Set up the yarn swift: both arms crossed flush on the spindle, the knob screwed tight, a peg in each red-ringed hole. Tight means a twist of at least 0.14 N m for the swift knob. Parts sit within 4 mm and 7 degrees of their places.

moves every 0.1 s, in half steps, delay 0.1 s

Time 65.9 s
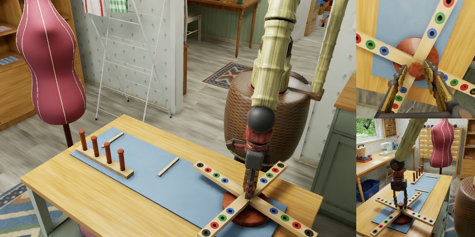C532 R560690446500600500520500598046e576536503

R498500500500382500500
R498502500500382500500
R496502500500390500500
R496502500500428500500
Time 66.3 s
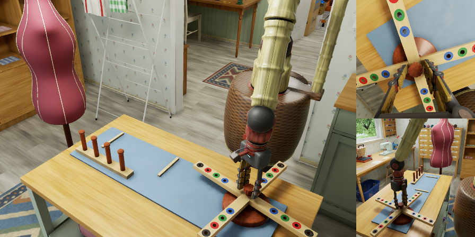C532 R560690446500600500433500574046e576536503

hold
hold
hold
R498500500500500500474
Re514512498
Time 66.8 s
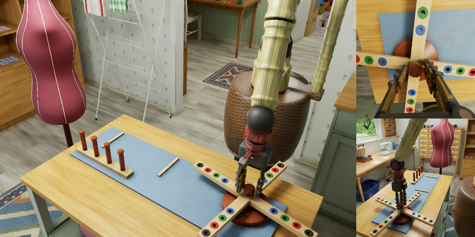C532 R560690446500600500419500558046e576536503

hold
hold
hold
R496502500
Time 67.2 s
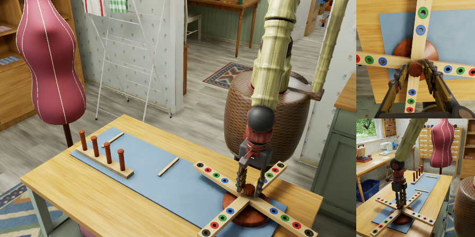C532 R560690446500600500419500558042e576536503

hold
hold
R496502500500524498500
R496502500500568498500
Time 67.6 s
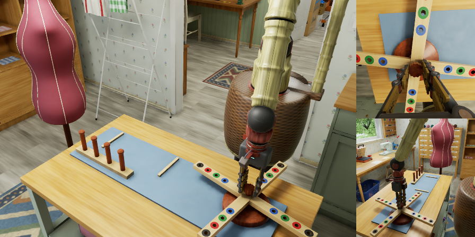C532 R560690446500600500419500558034e576536503

R496502500500602498500
R496502500500616498500
R496502500500618498500
R496502500500618498500
